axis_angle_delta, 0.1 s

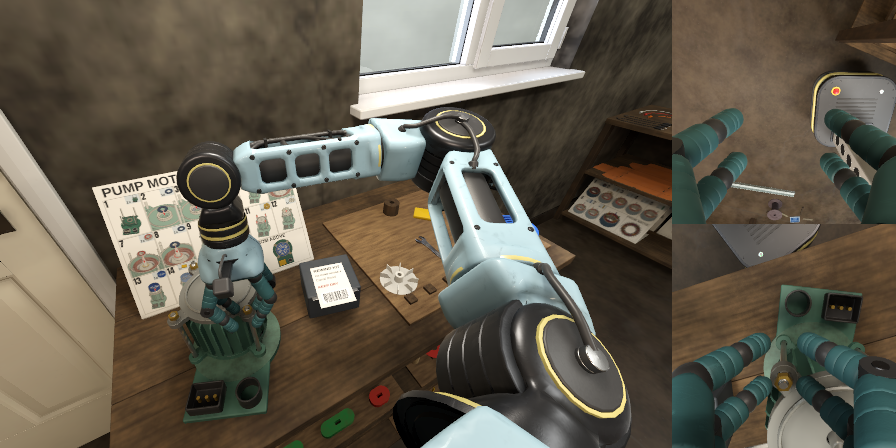R 392 -182 193, -14 10 -99, 59 81 0, 18, tips 18 -17 131, 19 17 131, -19 17 131, -19 -17 131. L 303 400 241, 0 0 -100, 0 -100 0, 56, tips 19 36 131, 19 -36 131, -19 -37 131, -19 36 131. Base. Head -49 37. Camera 109 -65 574, 52 -60 -61, -76 -65 0

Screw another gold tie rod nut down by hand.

right position: -0.4 -1.1 0.0; rotation: 0.00 0.00 1.00 40.0; gripper: 1.7; index: 0.0 0.0 0.0; middle: 0.0 0.0 0.0; ring: 0.0 -0.1 0.0
left position: 0.0 0.0 0.0; gripper: 5.6; thumb: 0.0 0.0 0.0; index: 0.0 0.0 0.0; middle: 0.0 0.0 0.0; ring: 0.0 0.0 0.0
base: 0.0 0.0 0.0
head: 0.1 0.0
